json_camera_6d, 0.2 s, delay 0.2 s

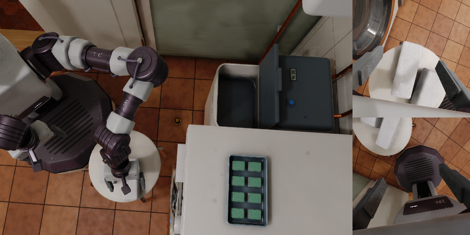R -399 88 912, 0 23 97, -75 64 -15, 104. L -176 251 1065, 3 65 76, -100 6 -1, 104. Camera 1709, 0 -23 -97
{"right": {"position": [-0.399, 0.088, 0.912], "rotation": [0.658, 0.732, -0.176, -0.753, 0.641, -0.151], "gripper": 0.104}, "left": {"position": [-0.176, 0.251, 1.065], "rotation": [0.054, 0.759, -0.649, -0.998, 0.063, -0.009], "gripper": 0.104}}

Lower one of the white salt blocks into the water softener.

{"right": {"position": [-0.399, 0.088, 0.914], "rotation": [0.658, 0.732, -0.177, -0.753, 0.641, -0.150], "gripper": 0.104}, "left": {"position": [-0.177, 0.254, 1.075], "rotation": [0.047, 0.760, -0.648, -0.998, 0.054, -0.009], "gripper": 0.074}}
